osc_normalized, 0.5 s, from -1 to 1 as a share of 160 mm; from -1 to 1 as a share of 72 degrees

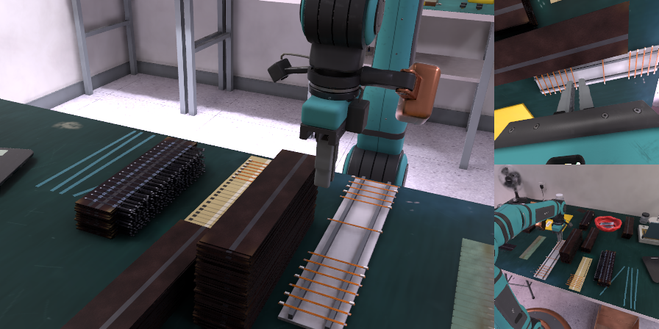R 564 -21 138, 0 -1 -100, -100 6 0, 10. Camera 1165 100 470, -82 -33 -47, -37 93 1

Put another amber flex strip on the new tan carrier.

[0.288, 0.181, -0.539, 0.000, 0.000, 0.000, 0.82]
